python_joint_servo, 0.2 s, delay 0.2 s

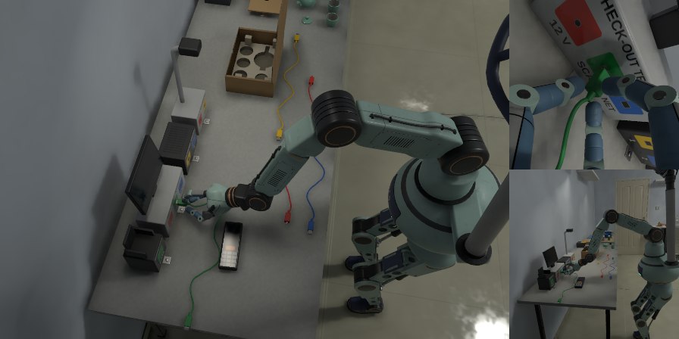R joints -11 53 98 23 -39 49, 695 85 57, 86 -7 -50, 18 -88 43, 21, tips 0 -19 146, 15 8 145, -16 9 146. Torso joints 287. Base. Camera 446 743 1338, 4 -53 -85, -100 -9 1
arm.servo_j([-0.196, 0.927, 1.702, 0.401, -0.687, 0.850])
arm.gripper.move(0.021)
arm.move_thumb(0.000, -0.019, 0.146)
arm.move_index(0.015, 0.008, 0.145)
arm.move_middle(-0.016, 0.009, 0.146)
torso.move(0.287)
base.move(0.000, 0.000, 0.000)

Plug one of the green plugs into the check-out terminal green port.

arm.servo_j([-0.191, 0.933, 1.698, 0.394, -0.687, 0.854])
arm.gripper.move(0.006)
arm.move_thumb(0.000, -0.010, 0.147)
arm.move_index(0.008, 0.004, 0.147)
arm.move_middle(-0.010, 0.006, 0.147)
